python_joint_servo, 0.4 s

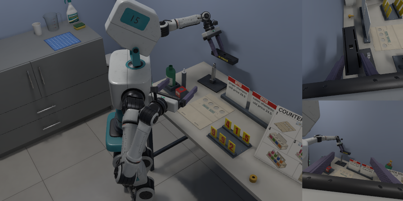R joints -18 59 85 136 -40 69 -11, 270 -250 481, 59 81 -7, 81 -59 4, 128. L joints 100 55 -98 42 -52 80 -69, 619 444 211, 35 -49 -80, -82 -58 0, 53. Torso joints 388. Base. Camera 115 -1384 1323, 1 78 -63, 100 -5 -4
right.servo_j([-0.321, 1.030, 1.482, 2.373, -0.704, 1.203, -0.191])
right.gripper.move(0.128)
left.servo_j([1.748, 0.954, -1.713, 0.731, -0.908, 1.405, -1.211])
left.gripper.move(0.053)
torso.move(0.388)
base.move(0.000, 0.000, 0.000)

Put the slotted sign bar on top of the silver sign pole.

right.servo_j([-0.321, 1.029, 1.482, 2.372, -0.704, 1.204, -0.192])
left.servo_j([1.719, 0.945, -1.687, 0.502, -0.899, 1.521, -1.379])
left.gripper.move(0.044)
